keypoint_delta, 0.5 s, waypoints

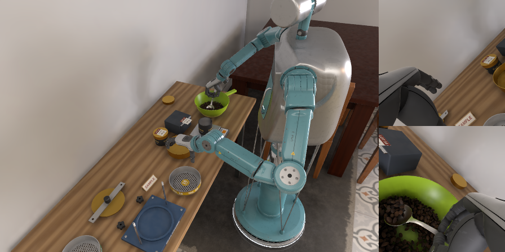R 90 994 1416, 7 99 -14, -94 11 31, 0, tips 18 35 107, 20 53 107, 6 36 90. L -84 829 793, -25 95 16, 80 30 -52, 96, tips 15 12 123, 21 -106 124, 4 -106 125. Base. Camera 1076, -4 65 76, 100 6 0

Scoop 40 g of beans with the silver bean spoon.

R519475557482478425473479426t500503498i500497498m500500500 L500500500 B500500500
